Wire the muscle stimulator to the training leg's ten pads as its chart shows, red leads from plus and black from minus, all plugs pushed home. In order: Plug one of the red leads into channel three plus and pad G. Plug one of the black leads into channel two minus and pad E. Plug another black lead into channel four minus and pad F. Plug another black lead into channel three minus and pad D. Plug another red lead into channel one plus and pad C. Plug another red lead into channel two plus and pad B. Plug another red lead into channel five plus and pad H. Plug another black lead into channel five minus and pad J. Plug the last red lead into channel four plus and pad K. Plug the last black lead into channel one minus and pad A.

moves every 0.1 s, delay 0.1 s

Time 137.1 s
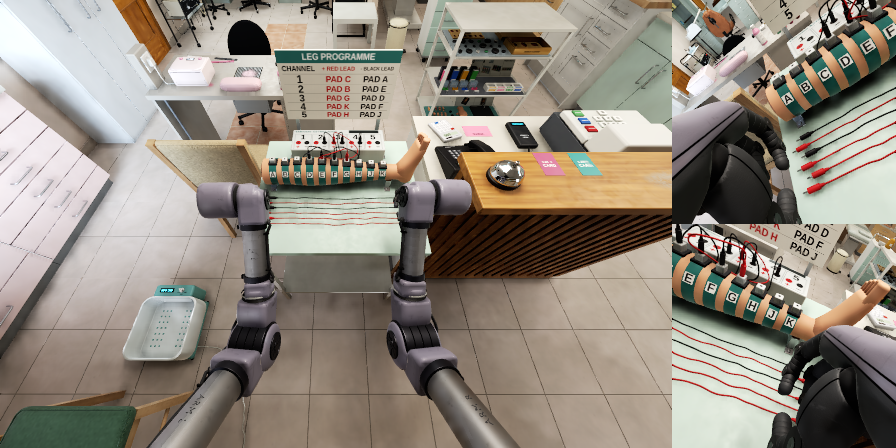C560 R550641340482598495513508599007t515531609i522562610m505543575r489540566l473538560e543633251 L440641340497600499517499401008t516470608i522437609m505457575r489460566l473463560e458635250 E500560

R525524515503505480500 L492525515502496510500
R525526515503505480500 L492527515501496511500
R524528514503505480500 L492528514501496512500
R523530514503504480500 L493529514502497512500
R519532513502503480500 L493531512502497513500
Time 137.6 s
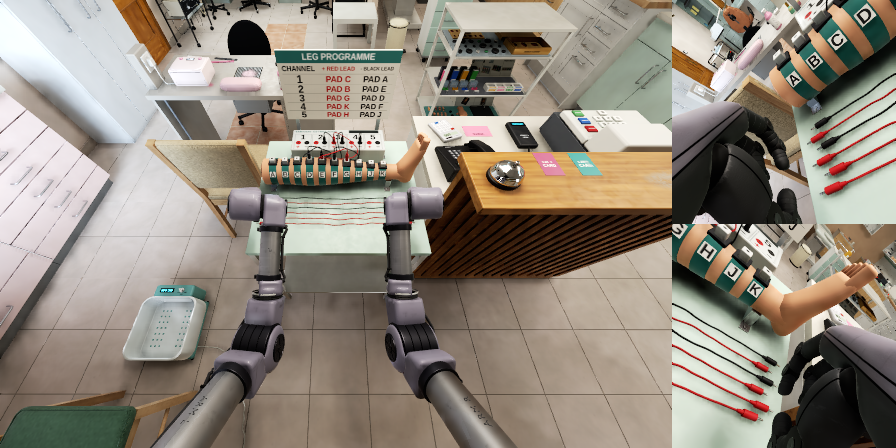C560 R564655348517599499522497597007t515531608i522562610m505543575r489540566l473538560e542634250 L435655348477597499523505403008t516470608i522437609m505457575r489460566l473463560e460635249 E500560

R516535511502502480500 L492534510501498515500
R510533508502501482500 L493533508501499515500
R505530505501500486500 L495529505501500513500
R503523503501499490500 L497522503501500510500
R502516502501499493500 L498515502501500507500
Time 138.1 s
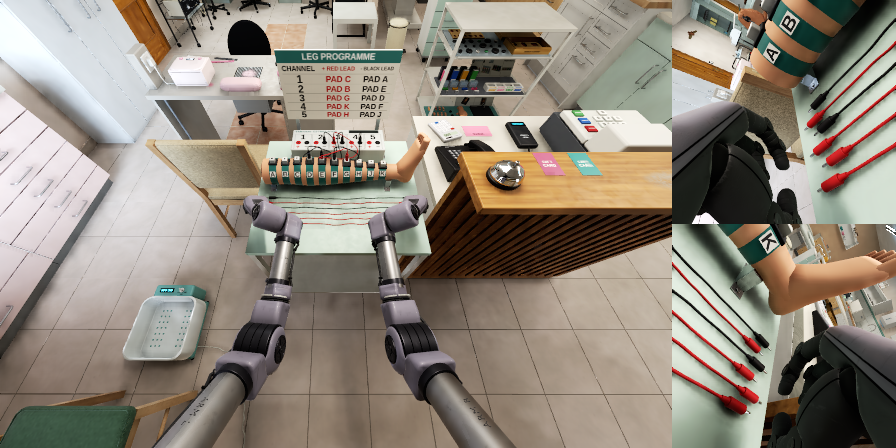C560 R571671352546589500522489597007t515531608i522562610m505543575r489540566l473538560e542635249 L431671352454589499523511403008t516470608i522437609m505457575r489460566l473463560e461635248 E500560

R501508501 L499508501501500504500
R500503501
R500500500500500500500 L500500500500500500500
hold
R500501500500500499500
R500503501500500496500 L500502501500500503500
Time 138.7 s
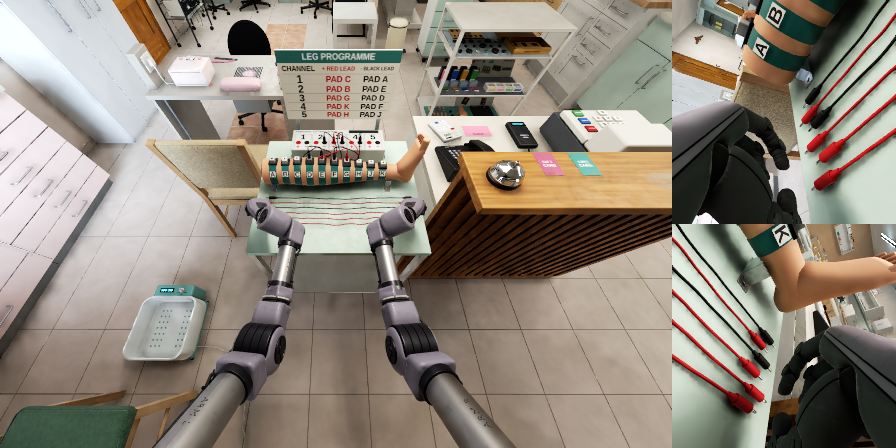C560 R572674353550587501521487597007t515531608i522562610m505543575r489540566l473538560e542635248 L430674352450587500523513404008t516470608i522437609m505457575r489460566l473463560e461635248 E500560

R500504501500500493500 L500505501500500507500
R499506502500500491500 L501507502500500510500
R499509502500500488500 L501509502500500512500
R499510503500500486500 L501510502500500514500
R499511502501499485500 L501511502500500515500
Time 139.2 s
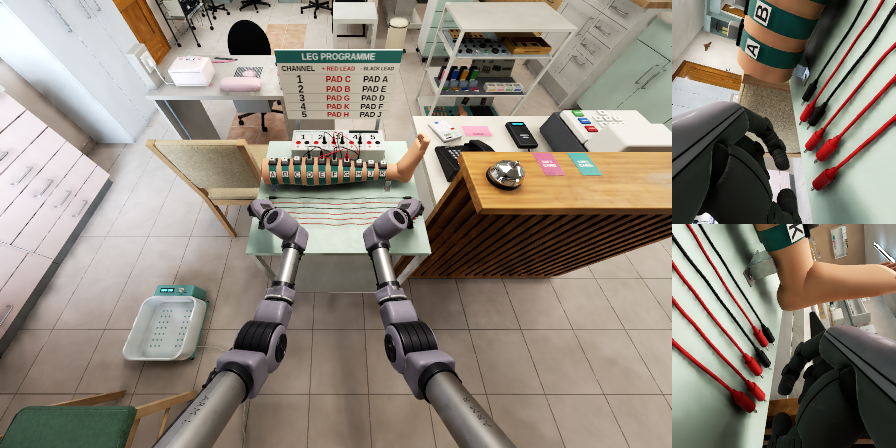C560 R572676354561579500519484597007t515531608i522562610m505543575r489540566l473538560e542634250 L430676353439579500521516404008t516470608i522437609m505457575r489460566l473463560e461634249 E500560

R499510503501499486500 L501510502500500514500
R499509502500499488500 L501509502500501511500
R500507502500500490500 L500507501500501509500
R500506501500500493500 L500505501500500507500
R500508500 L500508500
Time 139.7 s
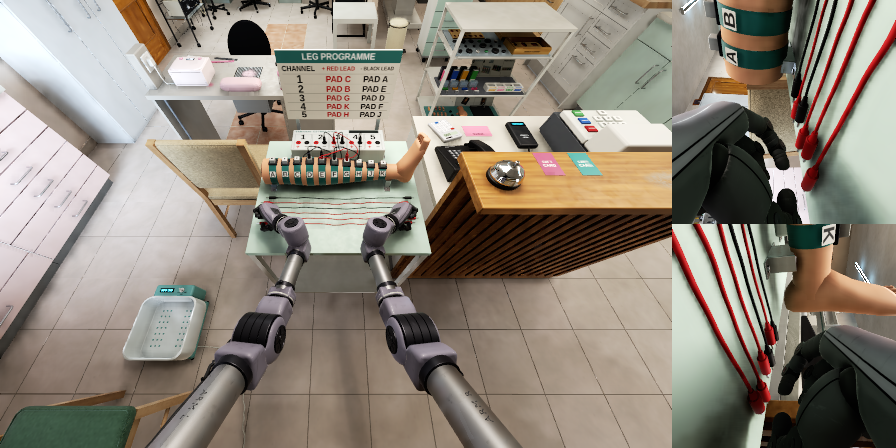C560 R572680355577563501514480597007t515531608i522562610m505543575r489540566l473538560e542631254 L430680354423564500517520403008t516470608i522437609m505457575r489460566l473463560e461631253 E500560

R501511499 L500510499
R501511496 L499509496500500500500
R500507494 L500507495
R500505493 L500505494
R500504492 L500503493
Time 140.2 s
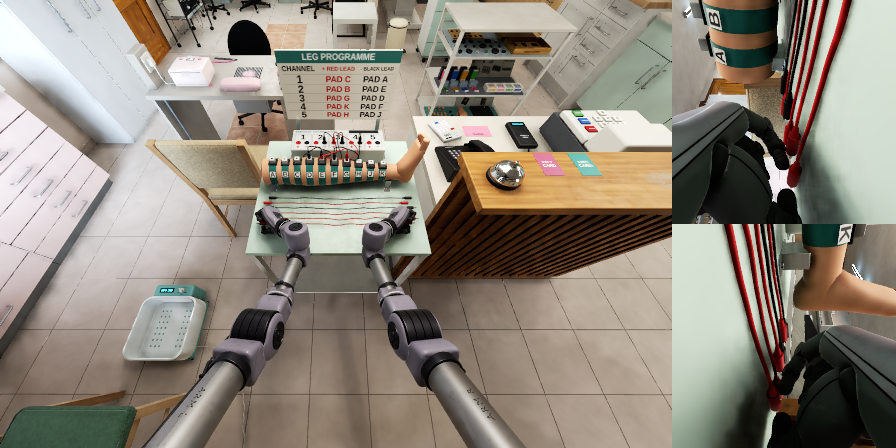C560 R573684354580560501514479597007t515531608i522562610m505543575r489540566l473538560e543631255 L430684353420560500516521403008t516470608i522437609m505457575r489460566l473463560e460631255 E500560

R500503492 L500504492
R500504491 L500505492
R500503494 L500506494
R501503496 L500506495
R500502498 L500506496
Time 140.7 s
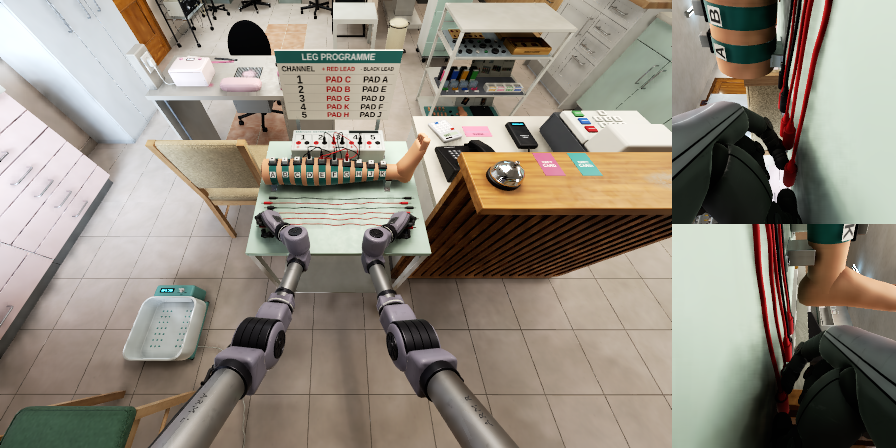C560 R573686350580560501514480597007t515531608i522562610m505543575r489540566l473538560e543634250 L430685350420560500516522404008t516470608i522437609m505457575r489460566l473463560e461634251 E500560

Li500500501
hold
Rt501499501
hold
hold
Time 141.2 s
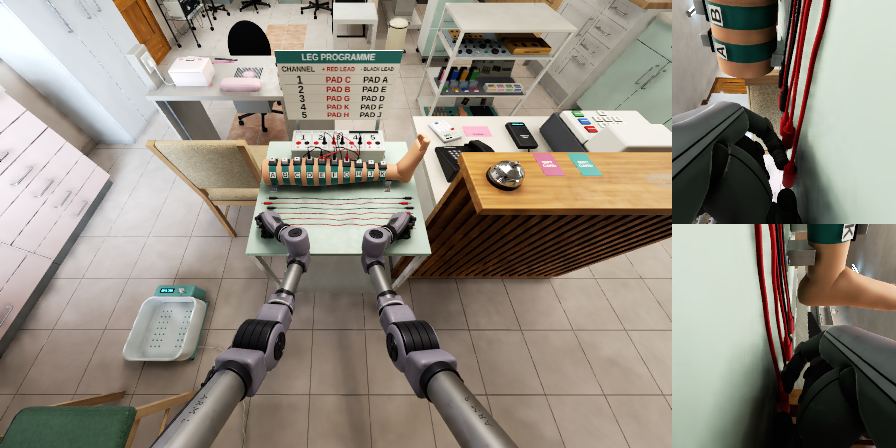C560 R573686349580560502514479597007t515531608i522562610m505543575r489540566l473538560e543634250 L430685350420560501516522404008t516470608i522437609m505457575r489460566l473463560e461634250 E500560

Rt501498501
Li500499501
hold
Rt501501501i500497500 Lt499498500
Rt501504500i500495500 Lt499495500i500499500
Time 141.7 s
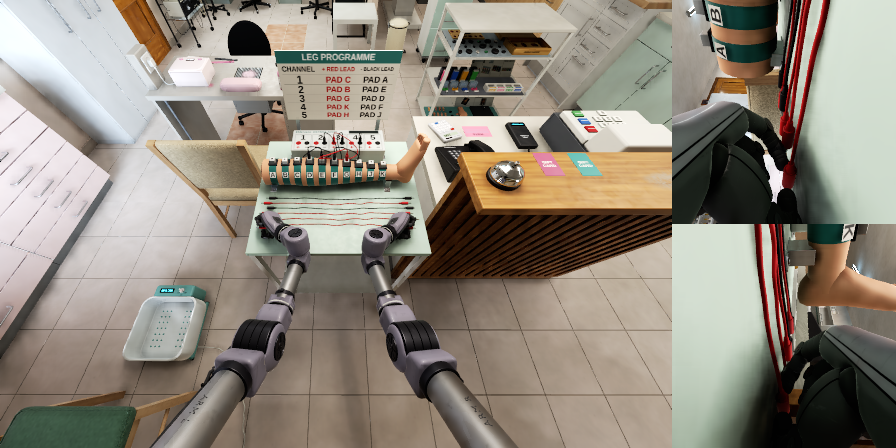C560 R573686349580560501514479597007t515531608i522562610m505543575r489540566l473538560e543634250 L430685349420560501516522404007t516470608i522438609m505457575r489460566l473463560e461634250 E500560

hold
Rt500504500i499495500
Rt500503500i500495500 Lt500497500i500499501
R501503498t500499499i500499499
Rt501502497i500496497m500500498r500500498l500500499 Lt500498500
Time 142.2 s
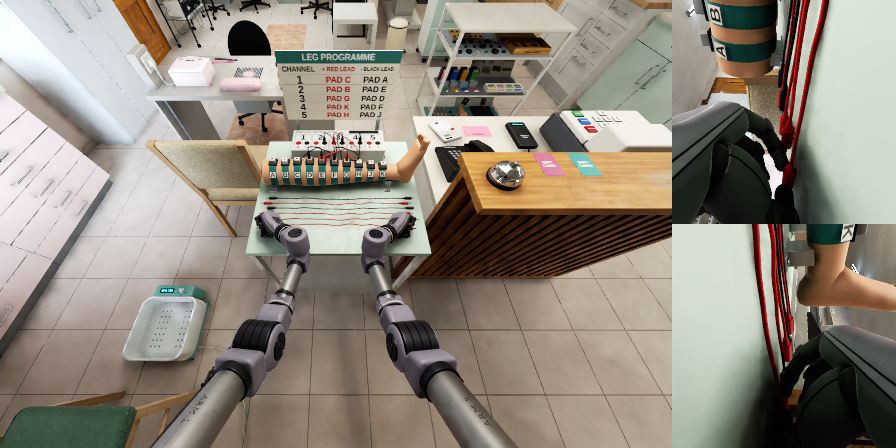C560 R572686350580560502514479597001t515535609i522558610m505543575r489540566l473538560e543634250 L430685349420560501516522404002t515465608i522439609m505457575r489460566l473463560e461634250 E500560

Rt501506496i499493495m500500497r500500497l500500497 Lt500497500
Rt501508497i499492496m500500497
Rm500500497r500500497 Lt500497500
Ri499492497m500500497r500500497l500500498 Lt500497500
Rm500500497l500500498
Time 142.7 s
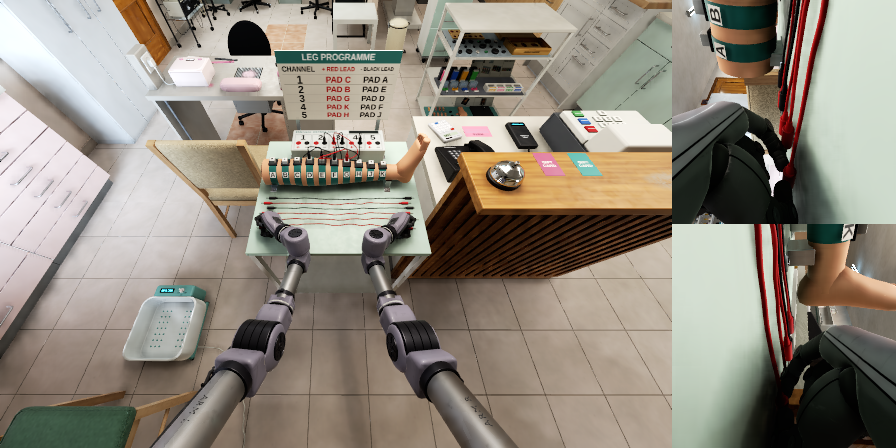C560 R573686349580560502514479597000t515535607i522557609m505543572r489540563l473538557e543634250 L430685349420560500516522404000t515461608i522439609m505457575r489460566l473463560e461634250 E500560

Rt502508497m500500497r500500497l500500498 Lt501500499i500501500m500500499
Ri499491496m500500497l500500498 L500505498t501497497i499505498m500500497r500500498l500500498
Rm500500497r500501497l500501498 Lt502494495i500508496r500500497
Lt502492496m500500497r500500497l500500497
Rt502509496m500500497r500501498l500501498 L500505498m500500497r500500497
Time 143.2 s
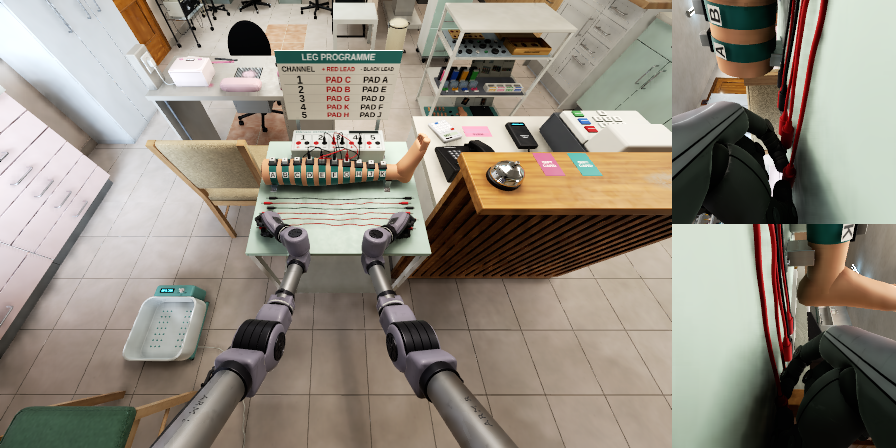C560 R573686350580560502514479597000t515535608i522557609m505544566r489540559l473538554e543634250 L430685349420560500516522404000t515461608i522440608m505456572r489460564l473463558e461634250 E500560

Lm500500497r500500497l500500498
Lm500500497r500500497l500500498
Rm500501499r500501499l500501499 Lm500500497r500500497l500500498
R501501499 L500502498
R500497500499499502500 L501497500499501498500m500500497r500499497l500499498
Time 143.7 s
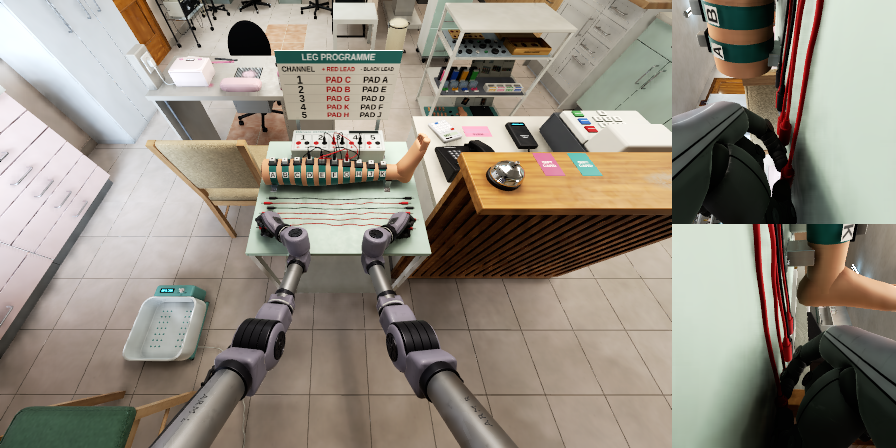C560 R572686350580560502514479597000t515535608i522556609m505544563r488541557l473539552e543634250 L430686349420560500516521404000t514461608i522440608m505456568r489460560l473463555e461634250 E500560

R499490502499499505500 L502490502499501495500
R498481505499499508500t502507497i500493496r500501500 L503481505499501492500t502494497i500505498m500500497l500499498
R496473509499499511500t501505498i499495497 L503474508498502489500t502496498i500503499m500499498r500499499l500499498
R495467510498498514500t501506498 L505468510498502485500t502495497i500504499r500498499
R494464511498498517500t502507497i500493496 L507463512498503483500t501494497i499505498m500499499l500499499
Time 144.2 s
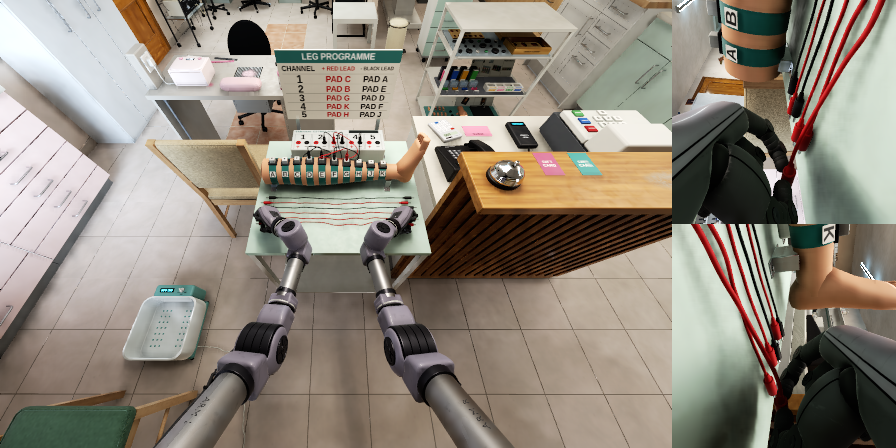C560 R571680351573569502514482597000t515535608i522556610m505545563r488543556l472540551e541635248 L431679351428569500516517403000t515461608i522440609m505456564r488459557l473461552e462635248 E500560

R495462511498498518500t502508497 L508461513498503482500t501493496i500506497l500499499
R495460510498497519500t502509496i499492495 L509461513498503481500t501492496i499507497
R496459509498497519500 L512459513498503481500
R498459507498498519500 L514459513498503482500
R501457505497498519500 L517457514497503482500t502491495i499508496
